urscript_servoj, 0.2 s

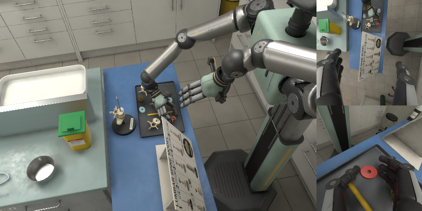R joints 65 19 -125 39 -53 68 57, 457 -154 29, -50 64 -58, 60 74 30, 46, tips 0 -32 144, 23 32 147, 0 31 147, -23 31 147. L joints 1 142 34 138 -34 38 -172, 392 147 541, 25 -26 -93, -97 -4 -25, 126, tips 0 76 145, 23 -74 147, 0 -74 147, -23 -74 147. Torso joints 934. Base. Camera 571 718 1274, -3 -61 -79, -99 10 -4
servoj([1.1327, 0.3239, -2.1739, 0.6731, -0.9247, 1.1811, 0.9978]) # right
rq_move(163) # right
set_thumb([0.000, -0.032, 0.144]) # right
set_index([0.023, 0.032, 0.147]) # right
set_middle([0.000, 0.031, 0.147]) # right
set_ring([-0.023, 0.031, 0.147]) # right
servoj([0.0095, 2.4798, 0.6018, 2.4013, -0.5984, 0.6553, -3.0083]) # left
rq_move(0) # left
set_thumb([0.000, 0.076, 0.145]) # left
set_index([0.023, -0.074, 0.147]) # left
set_middle([0.000, -0.074, 0.147]) # left
set_ring([-0.023, -0.074, 0.147]) # left
set_torso([0.934])
set_base([0.000, 0.000, 0.0000])

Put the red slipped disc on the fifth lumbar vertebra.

servoj([1.1268, 0.3243, -2.1681, 0.6713, -0.9181, 1.1744, 0.9950]) # right
rq_move(181) # right
set_thumb([0.000, -0.029, 0.145]) # right
set_index([0.023, 0.027, 0.147]) # right
set_middle([0.000, 0.025, 0.147]) # right
set_ring([-0.023, 0.027, 0.147]) # right
servoj([0.0077, 2.4811, 0.6010, 2.3976, -0.5983, 0.6568, -3.0103]) # left
set_base([0.000, 0.000, 0.0004])
